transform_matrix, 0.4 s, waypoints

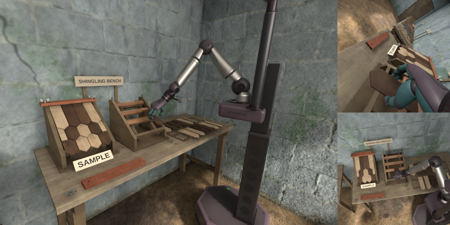R 504 344 955, 33 -6 -94, 18 98 0, 53, tips 15 12 124, 24 80 125, 7 80 125, -11 43 56, -22 42 51. Base. Camera -170 1168 1264, 55 -80 -25, -82 -57 4
matrix: -0.926 0.181 0.332 0.504 0.172 0.983 -0.059 0.344 -0.337 0.003 -0.941 0.955; gripper: 0.053; thumb: 0.015 0.012 0.124; index: 0.024 0.080 0.125; middle: 0.007 0.080 0.125; ring: -0.011 0.043 0.056; little: -0.022 0.042 0.051
base: 0.000 0.000 0.000

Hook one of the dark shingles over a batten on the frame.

matrix: -0.890 0.182 0.417 0.558 0.165 0.983 -0.077 0.428 -0.424 0.001 -0.905 0.932; gripper: 0.038; thumb: 0.016 0.031 0.122; index: 0.023 0.071 0.124; middle: 0.006 0.072 0.124; ring: -0.010 0.043 0.056
